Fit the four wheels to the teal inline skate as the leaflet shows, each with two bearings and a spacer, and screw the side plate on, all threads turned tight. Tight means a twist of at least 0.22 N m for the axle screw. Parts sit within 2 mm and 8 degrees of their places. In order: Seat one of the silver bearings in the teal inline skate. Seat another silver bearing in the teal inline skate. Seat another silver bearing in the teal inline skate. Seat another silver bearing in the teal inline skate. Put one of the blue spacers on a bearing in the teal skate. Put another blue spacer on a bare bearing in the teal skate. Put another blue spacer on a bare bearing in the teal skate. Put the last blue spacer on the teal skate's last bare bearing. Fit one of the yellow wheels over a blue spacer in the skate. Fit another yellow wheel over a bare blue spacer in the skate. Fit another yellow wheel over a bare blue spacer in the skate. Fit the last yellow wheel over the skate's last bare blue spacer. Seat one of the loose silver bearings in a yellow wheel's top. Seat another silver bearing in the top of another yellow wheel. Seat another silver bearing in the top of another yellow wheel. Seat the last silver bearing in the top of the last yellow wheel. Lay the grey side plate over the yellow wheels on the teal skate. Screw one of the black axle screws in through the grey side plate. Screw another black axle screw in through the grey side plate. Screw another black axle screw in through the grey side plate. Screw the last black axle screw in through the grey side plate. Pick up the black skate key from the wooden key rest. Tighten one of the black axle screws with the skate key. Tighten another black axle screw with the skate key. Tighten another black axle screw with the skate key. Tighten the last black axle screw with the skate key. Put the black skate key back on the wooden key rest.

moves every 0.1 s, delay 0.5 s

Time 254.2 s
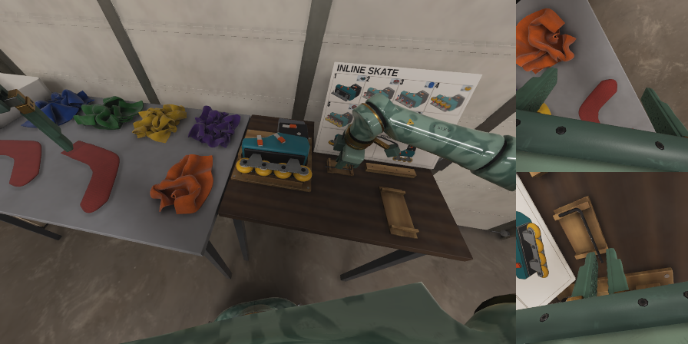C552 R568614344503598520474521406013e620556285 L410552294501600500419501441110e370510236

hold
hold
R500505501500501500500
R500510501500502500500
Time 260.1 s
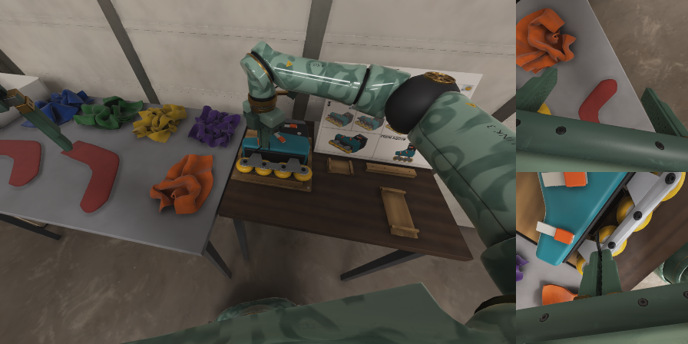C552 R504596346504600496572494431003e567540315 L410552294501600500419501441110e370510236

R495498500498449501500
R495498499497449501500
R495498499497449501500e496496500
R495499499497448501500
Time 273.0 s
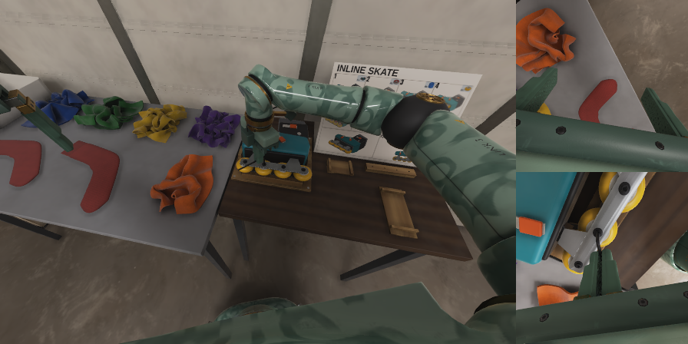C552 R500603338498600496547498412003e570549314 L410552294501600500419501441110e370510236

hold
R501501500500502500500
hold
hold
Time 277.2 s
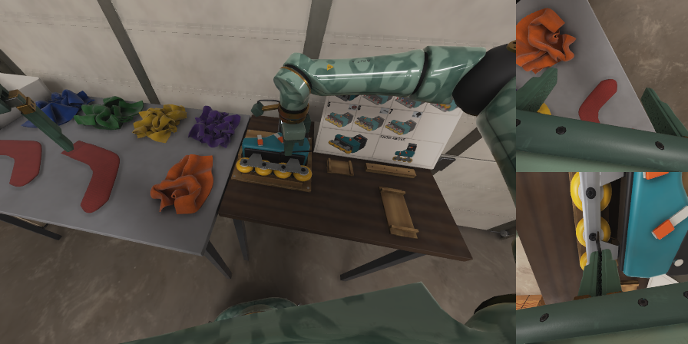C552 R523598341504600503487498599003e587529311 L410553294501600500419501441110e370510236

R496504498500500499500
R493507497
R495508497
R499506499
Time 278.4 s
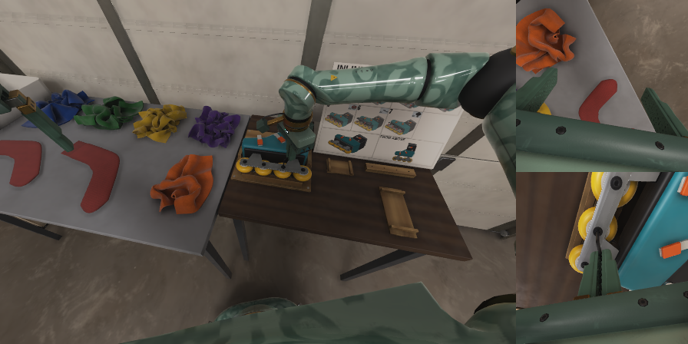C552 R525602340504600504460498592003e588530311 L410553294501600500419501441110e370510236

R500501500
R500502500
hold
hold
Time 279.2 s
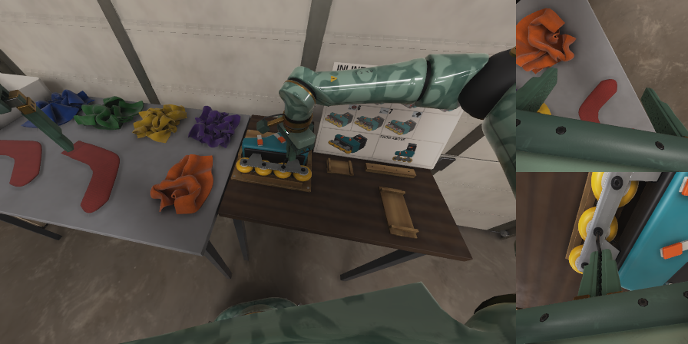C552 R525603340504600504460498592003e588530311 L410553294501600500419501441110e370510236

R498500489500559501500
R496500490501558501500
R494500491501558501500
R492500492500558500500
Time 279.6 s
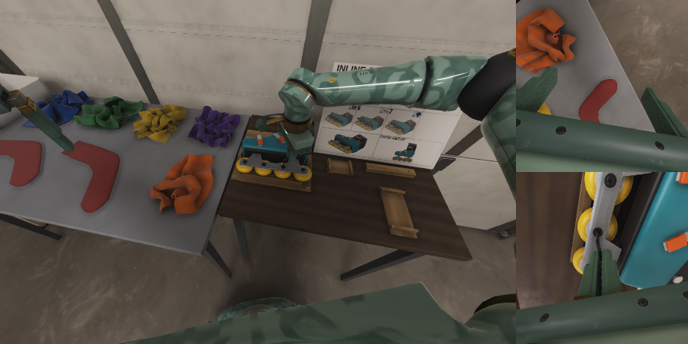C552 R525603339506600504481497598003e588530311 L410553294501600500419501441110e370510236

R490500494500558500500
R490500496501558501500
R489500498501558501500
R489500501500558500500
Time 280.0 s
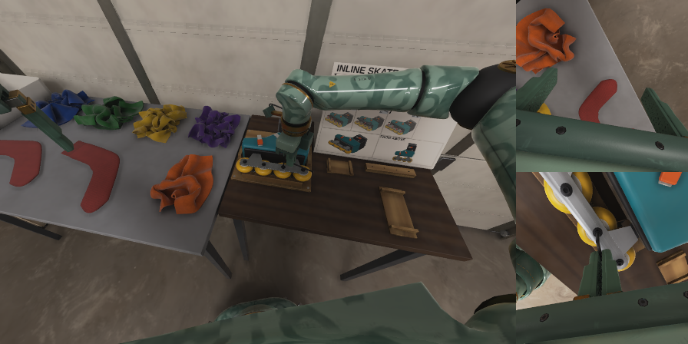C552 R524603335506600499561497579003e589535311 L410553294501600500419501441110e370510236

R490500503500557500500
R491501505501557500500
R492501506501558501500
R494500508501558501500
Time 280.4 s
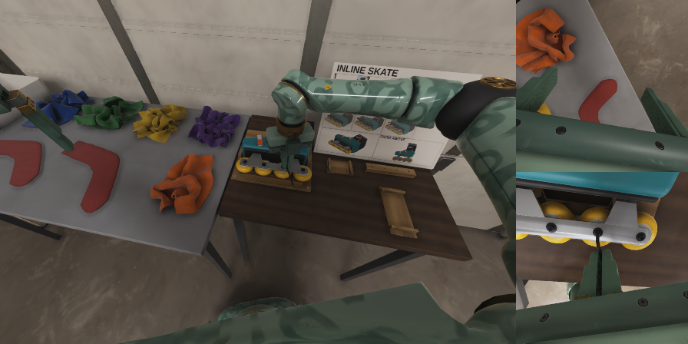C552 R521603333503600495600497506003e588541311 L410553294501600500419501441110e370510236

R496500509500557501500
R498500508500549500500
R499500507501542500500e498514498
R500500505501533500500
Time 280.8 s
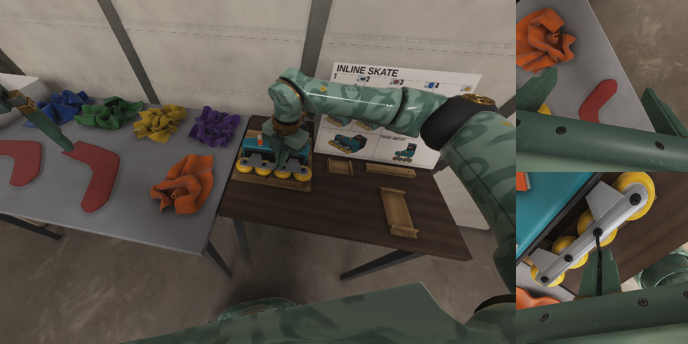C552 R516603335499600494570497429003e585547311 L410553294501600500419501441110e370510236

R501500504500525501500
R501500502500515501500
hold
hold
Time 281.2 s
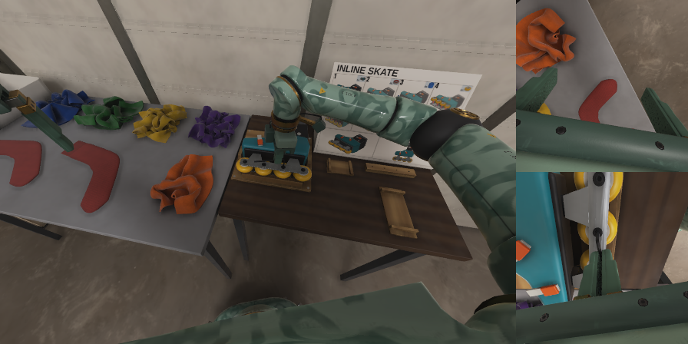C552 R515603338495600497501497400003e584553310 L410553294501600500419501441110e370510236

R500500498500490500500
R500500496500479500500
R500500496500482500500
R500500498500491500500
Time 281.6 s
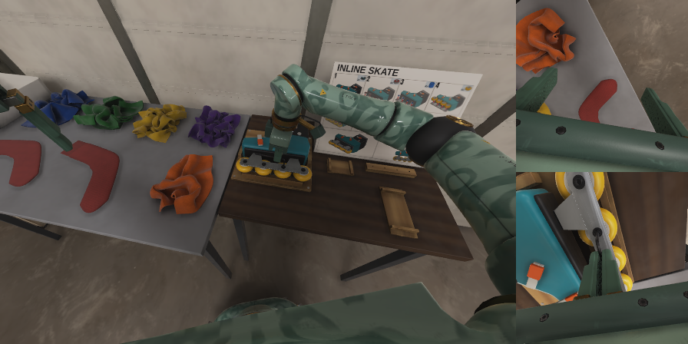C552 R515603340494600499472497404003e584556309 L410552294501600500419501441110e370510236

R500499499
R500497499
R500494500
R500493500
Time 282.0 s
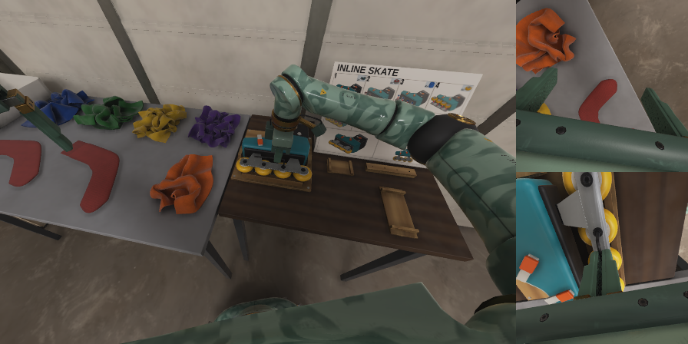C552 R515603339494600498489498401003e584555310 L410552294501600500419501441110e370510236

R500495499
R500498499
hold
hold
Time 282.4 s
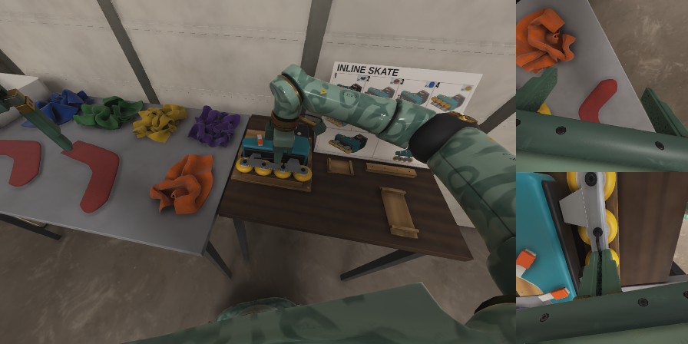C552 R515602338494600498494498400003e584554310 L410552294501600500419501441110e370510235

R506495499500487500500
R512491499499472500500
R515493498499459500500
R515497498499451500500
R515498499500448500500
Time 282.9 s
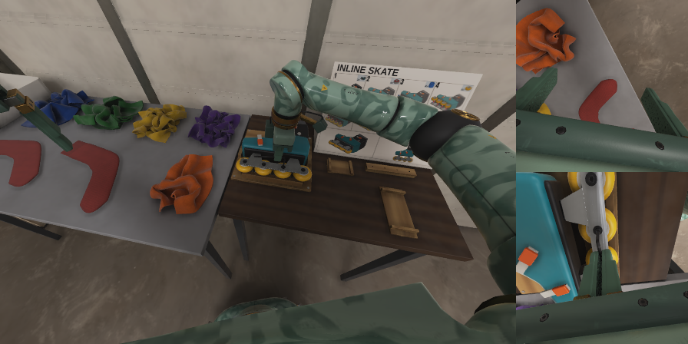C552 R515601338494600498493498400003e584553310 L410552294501600500419501441110e370510235

R513498499500448500500
R513498499500447500500
R512499499500447500500
R512499499500447499500
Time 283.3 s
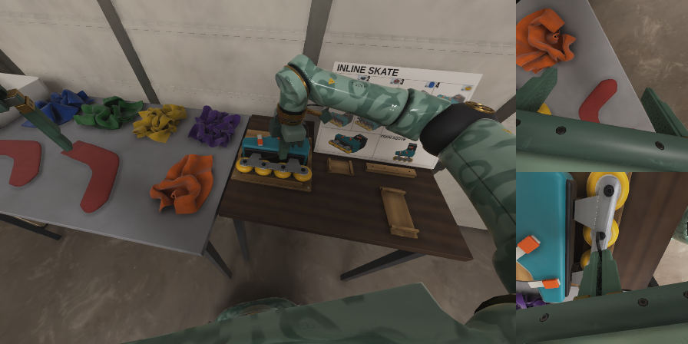C552 R519599338495600496529497404003e587549310 L410552294501600500419501441110e370510236

R512499499500447499500
R512498499499447500500
R512498500499447500500
R512498500499447500500
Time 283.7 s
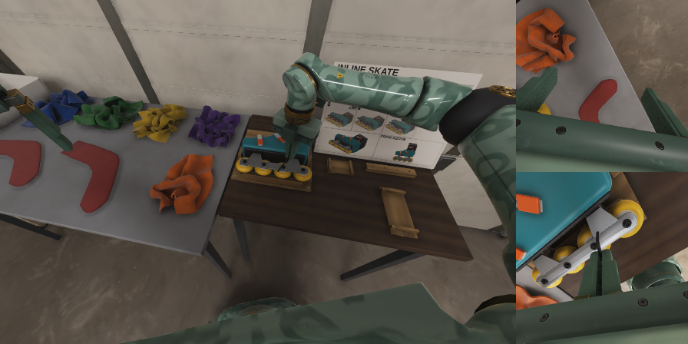C552 R524598338499600494587498452003e591542310 L410552294501600500419501441110e370510235

R511499499500448500500
R512499499500447500500
R513498500500447500500
R513498500499447500500
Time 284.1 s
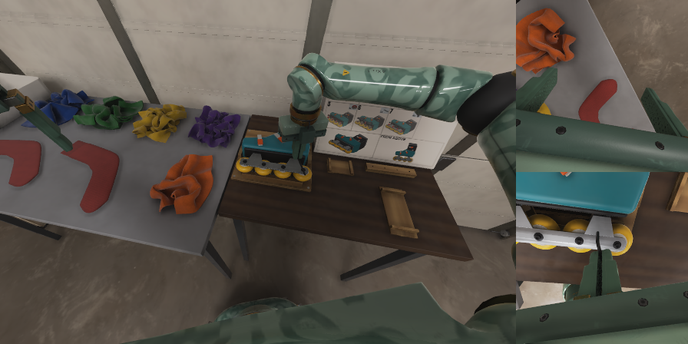C552 R530598338504600495596497527003e593536309 L410552294501600500419501441110e370510236

R514499499499449499500
R515501499500459500500
R515504499500471500500
R509503499499484500500
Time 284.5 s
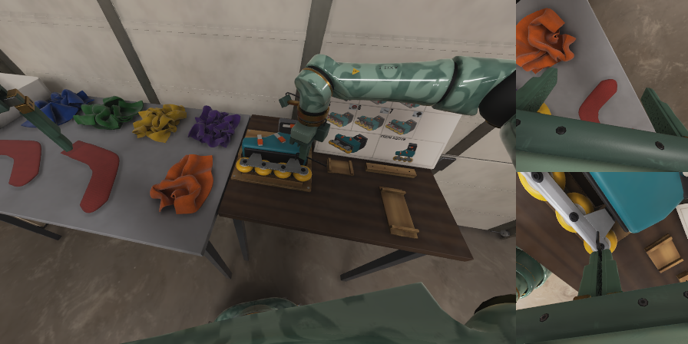C552 R534598338506600500550497587003e597531307 L410552294501600500419501441110e370510236

R503501500
hold
hold
R497504498501500500500
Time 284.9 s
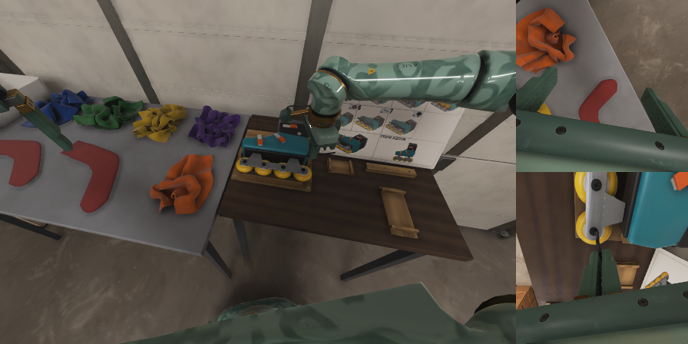C552 R540597338505600504481497598003e602528304 L410552294501600500419501441110e370510236

R493508497
R494508498
R498506500
hold
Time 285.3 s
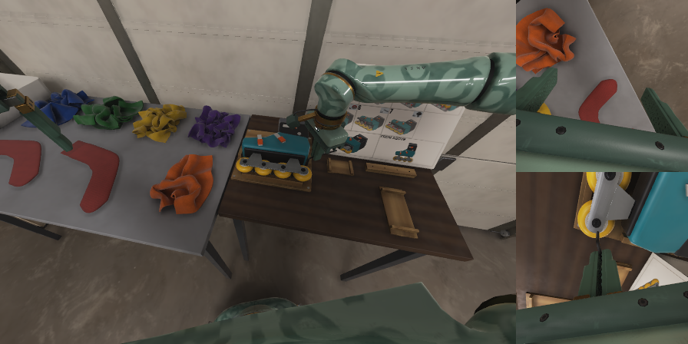C552 R543599338504600504468498595003e604528303 L410552294501600500419501441110e370510235

R500501500
hold
R499500499
R500500499
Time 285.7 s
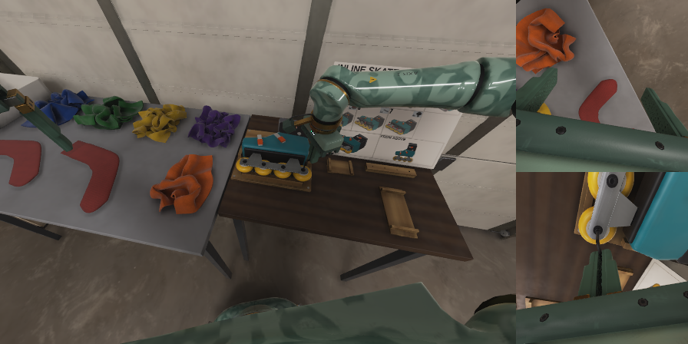C552 R541601337505600504468497595003e602529304 L410552294501600500419501441110e370510235

R501500498
R501500499
R501500500
R500501501
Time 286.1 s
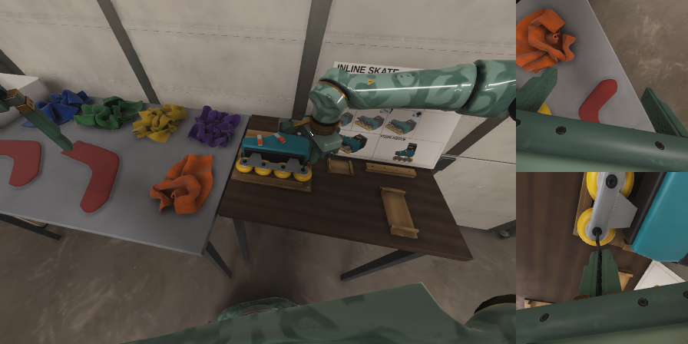C552 R541602337505600504468497595003e602530304 L410552294501600500419501441110e370510236

R500502500
hold
hold
hold
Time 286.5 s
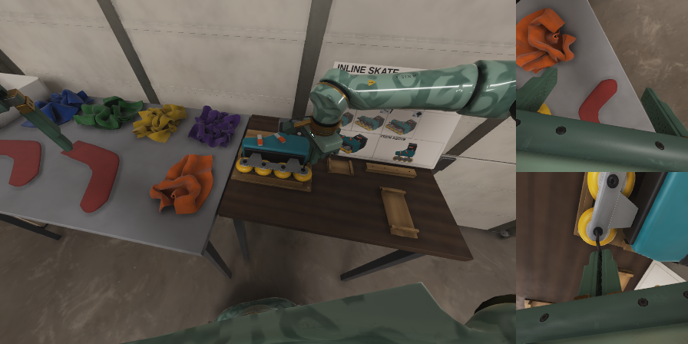C552 R541602337504600504468497595003e603530304 L410552294501600500419501441110e370510236

R500500495500523499500
R501500491500547500500
R499500489501557500500
R497500489501559500500
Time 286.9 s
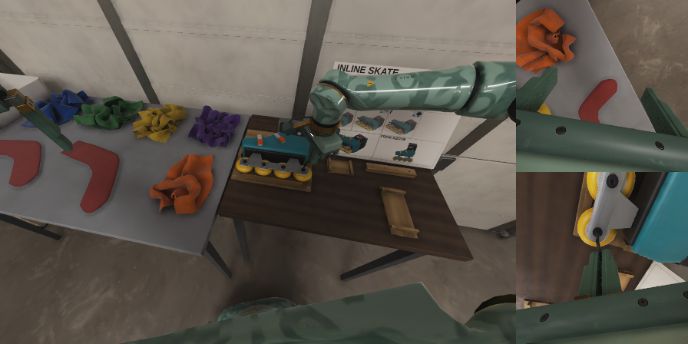C552 R541603337504600504468497595003e602530304 L410552294501600500419501441110e370510235

R495500490500559500500
R493500491500558501500
R491500493501558501500
R490500495501558500500
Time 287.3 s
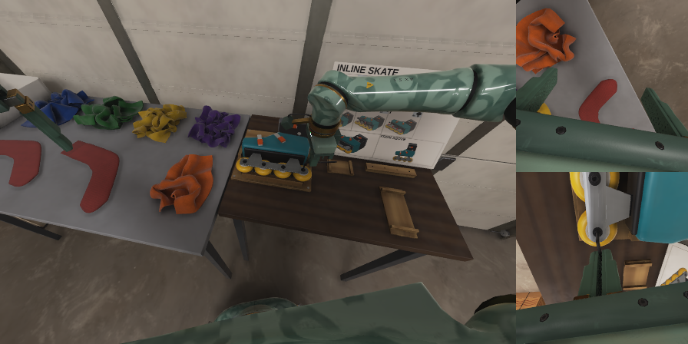C552 R541603335506600502510497599003e602531304 L410552294501600500419501441110e370510236

R489500498501558500500
R489500500501558501500
R489500502501558501500
R490500504501558501500
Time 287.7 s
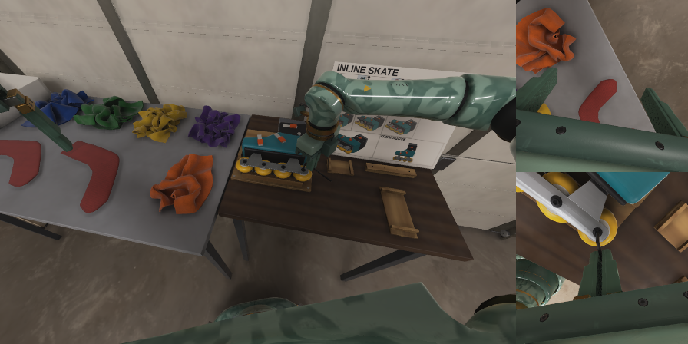C552 R539603331506600497582497557003e602536304 L410552294501600500419501441110e370510236

R491500506501558500500
R493500508501558500500
R495500509501558501500
R497500509501557501500
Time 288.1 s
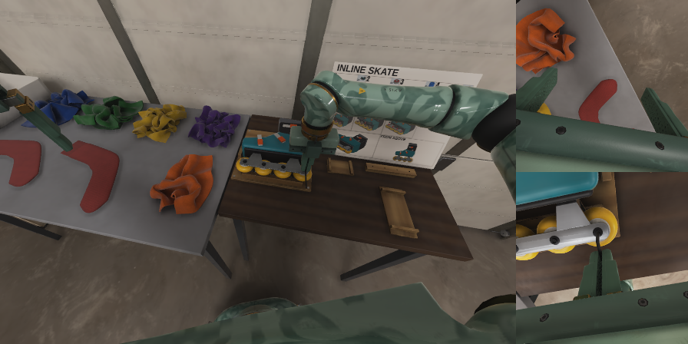C552 R534603330501600494597497476003e601542305 L410552294501600500419501441110e370510236

R498500508501550501500
R500500507500542500500
R501500506500533500500
R501500505500525501500
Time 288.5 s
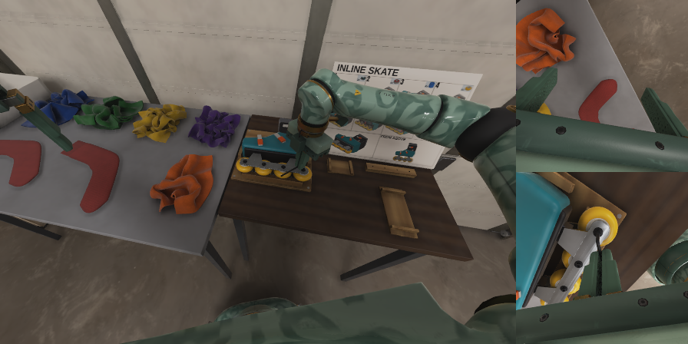C552 R531603333497600495546497411003e599548305 L410552294501600500419501441110e370510236

R501500503501515501500
hold
hold
R499500498500489500500
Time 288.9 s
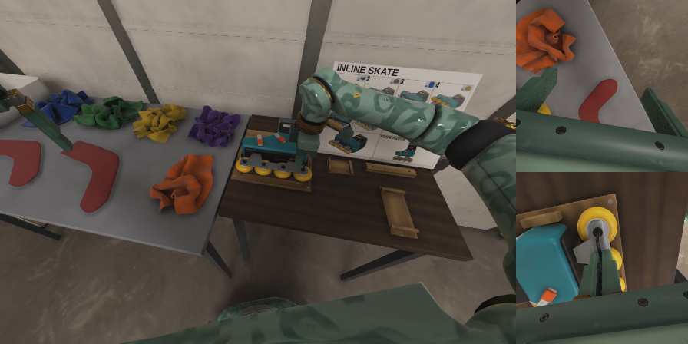C552 R530603337495600499479497402003e598553304 L410552294501600500419501441110e370510236

R499500496500479500500
R499500497500482500500
R500500498500492500500
R500498499500498500500
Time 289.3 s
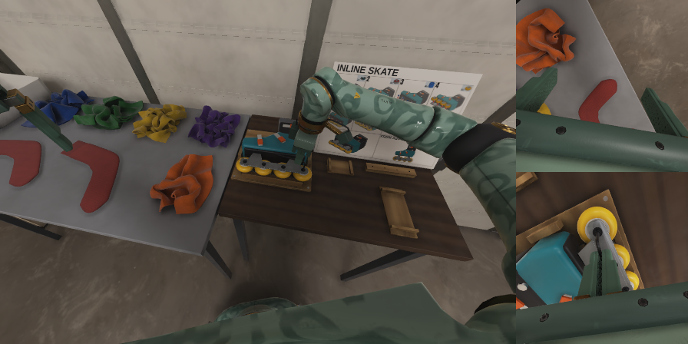C552 R530603338494600500463498407003e598555304 L410552294501600500419501441110e370510236

R500497499
R500494499
R500493499
hold
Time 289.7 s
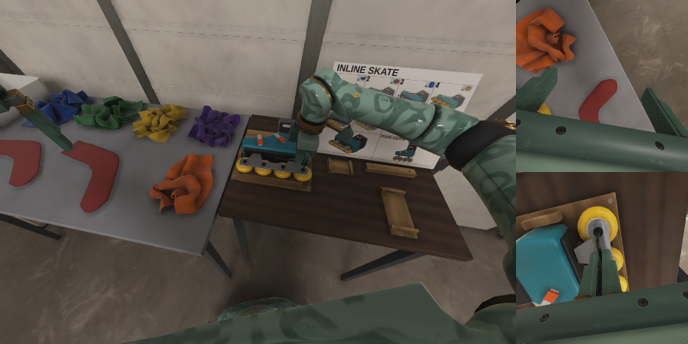C552 R530603337494600499483498401003e598554304 L410552294501600500419501441110e370510236

hold
hold
R512498503502500500500
R526497507505500499500
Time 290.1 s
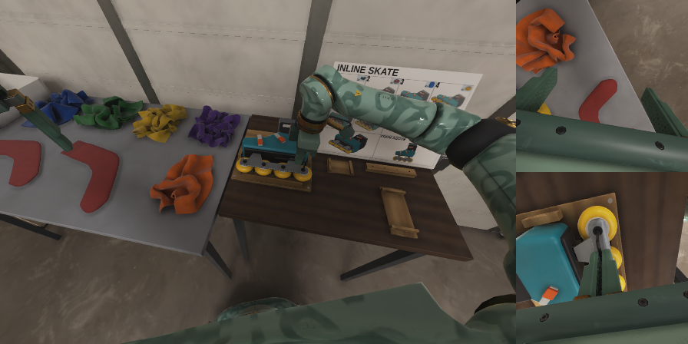C552 R530601336494600499484498401003e598553304 L410552294501600500419501441110e370510235

R544501512511501498500
R556507516517501497500
R561509519520501497500
R562510519521501496500
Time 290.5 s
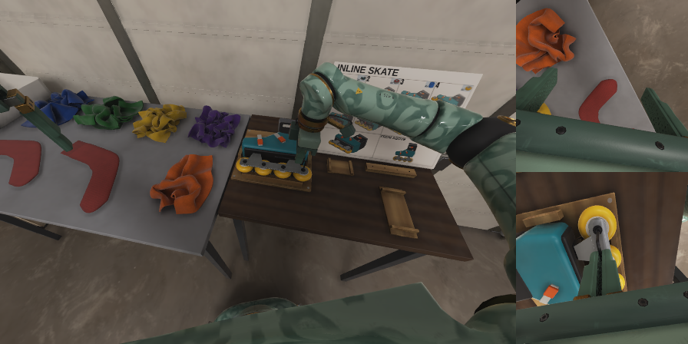C552 R530601336494600499484498401003e598552304 L410552294501600500419501441110e370510235

R562510518521501496500
R557511516519501497500
R539516511513500498500
R519521505507500498500
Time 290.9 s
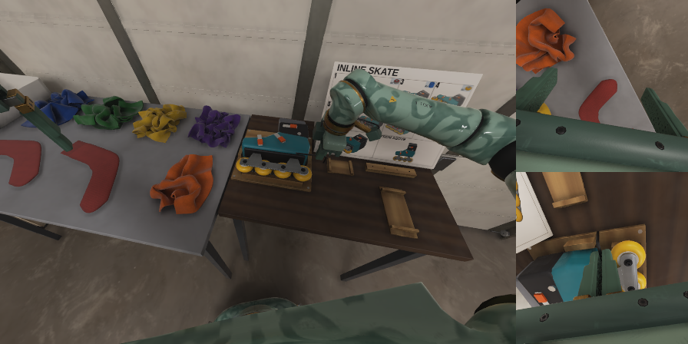C552 R550602342497598518483517403003e611551296 L410552294501600500419501441110e370510235

R506515502
R501506501
hold
hold
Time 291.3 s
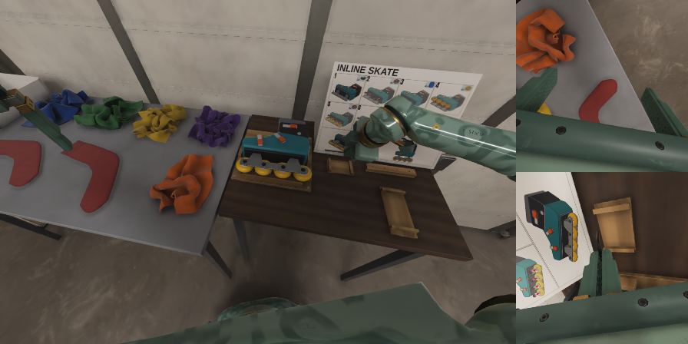C552 R574607350502590544483544412003e626551279 L410552294501600500419501441110e369510236

R500504499
R499509499500499501500
R499511497498499501500
R499509495496500501500
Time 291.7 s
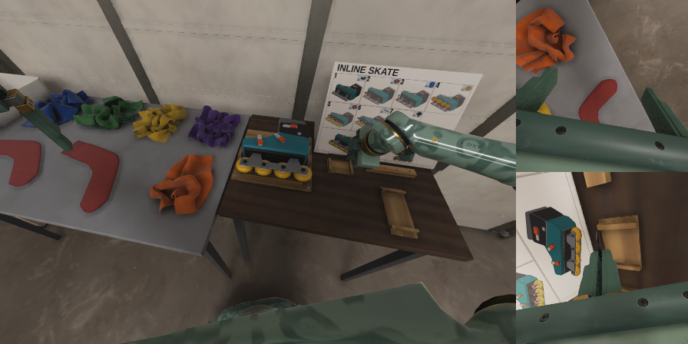C552 R577612351503588547483547413003e628552275 L410552294501600500419501441110e370510235

R499508494494500501500
R498507493492500501500
R499509492490500502500
R499511493490500502500
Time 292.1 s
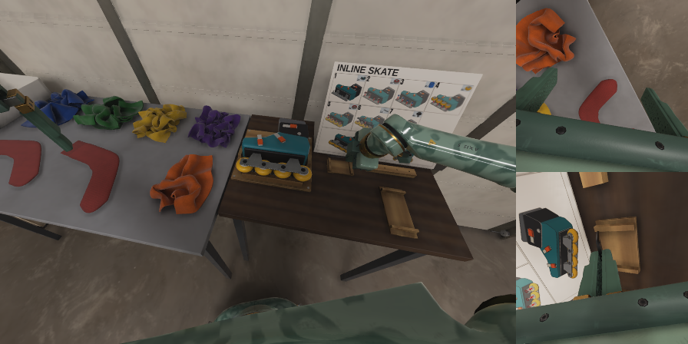C552 R577615351502588547484547413003e627552275 L410552294501600500419501441110e370510236

R500511495491500502500
R499509497493500502500
R499506498495500501500
R500505499497500501500
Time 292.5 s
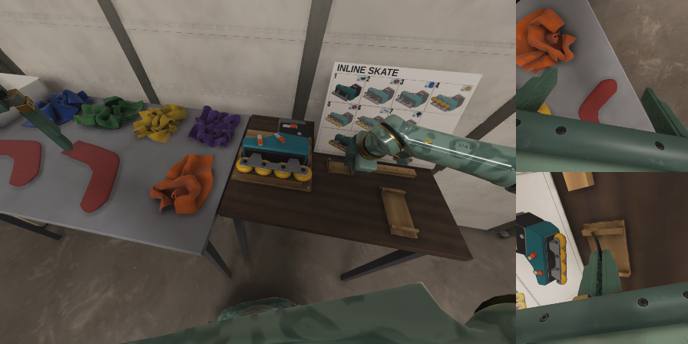C552 R576618348501592539483538409003e627553276 L410552294501600500419501441110e370510236

R500503499498500500500
hold
hold
R500502499
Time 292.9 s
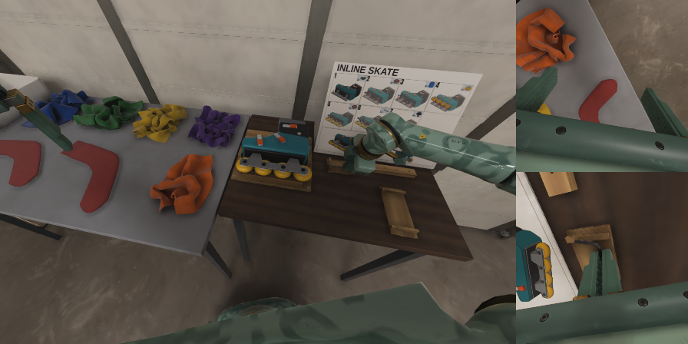C552 R576622346498596527482526405003e625555278 L410552294501600500419501441110e370510236

R500502499500500500519
R500501499
R500495500
R500481499
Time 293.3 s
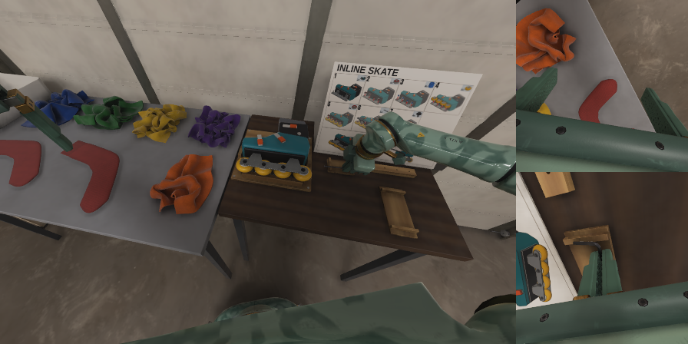C552 R576623346498597525482525405003e624555279 L410552294501600500419501441110e370510236

R500467497
R499459490
R496456483
R495456476
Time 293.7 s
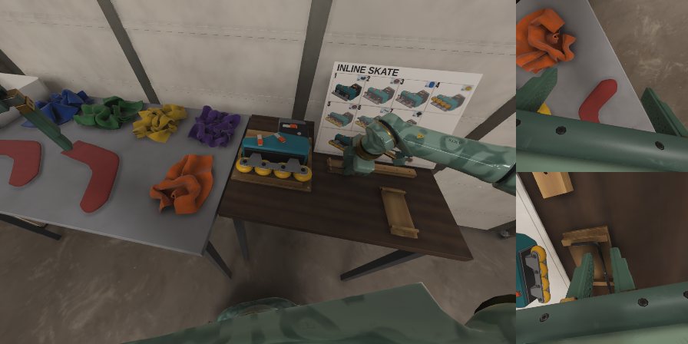C552 R576623346498597525482525405022e624555279 L410552294501600500419501441110e370510235

R495459473
R495464475
R496471479
R497483488
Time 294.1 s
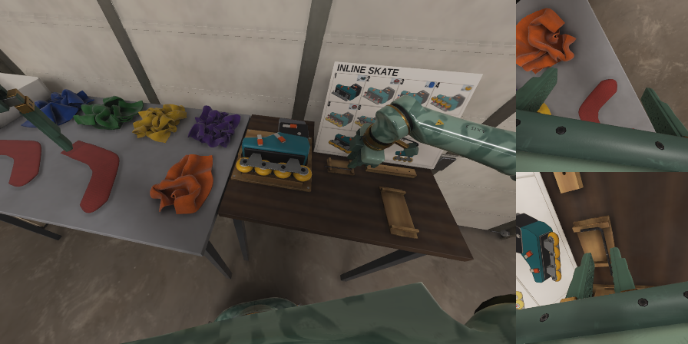C552 R575609343498597526482525405022e626551277 L410552294501600500419501441110e370510235

R499494495
hold
hold
hold
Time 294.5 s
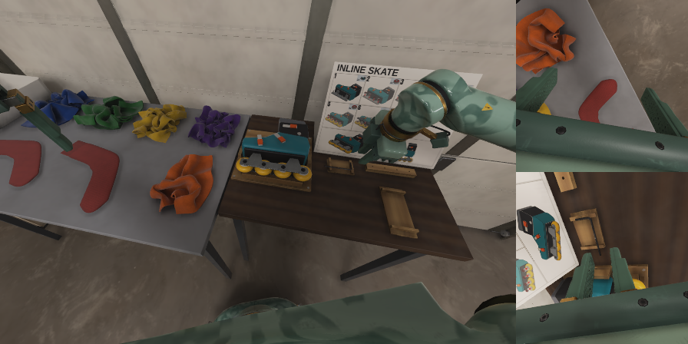C552 R573593333498597526482525405022e630544273 L410552294501600500419501441110e370510236

hold
hold
hold
hold
